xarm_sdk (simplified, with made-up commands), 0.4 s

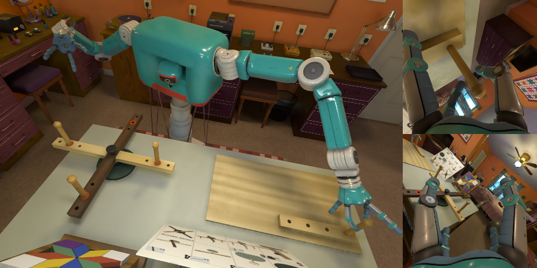R 372 -311 1114, 57 82 -7, 82 -57 -8, 126, tips 0 -73 123, 72 0 123, 0 72 123, -72 0 123. L 339 897 912, 46 62 -63, -81 59 0, 32, tips 0 22 123, 96 0 108, 0 -23 123, -96 0 109. Base. Camera 802 525 1510, -63 -29 -72, -49 87 8
right.set_servo_cartesian([372.1, -310.9, 1114.2, -129.6, -83.9, 4.7])
right.set_gripper_position(850)
right.move_thumb(0.0, -72.6, 123.2)
right.move_index(72.4, 0.0, 123.3)
right.move_middle(0.0, 72.4, 123.3)
right.move_ring(-72.4, 0.0, 123.3)
left.set_servo_cartesian([339.2, 897.1, 911.8, -179.8, 50.8, -126.1])
left.set_gripper_position(213)
left.move_thumb(0.0, 22.3, 122.7)
left.move_index(96.2, 0.0, 108.5)
left.move_middle(0.0, -22.8, 123.0)
left.move_ring(-95.9, 0.0, 108.7)
base.move(0.0, 0.0, 0.0)

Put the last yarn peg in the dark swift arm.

right.set_servo_cartesian([372.0, -310.9, 1114.2, -129.6, -83.9, 4.7])
left.set_servo_cartesian([339.7, 897.1, 911.2, -179.9, 50.8, -126.2])
left.set_gripper_position(154)
left.move_thumb(0.0, 18.8, 122.7)
left.move_index(96.2, 0.0, 108.4)
left.move_middle(0.0, -18.3, 123.0)
left.move_ring(-96.5, 0.0, 109.1)
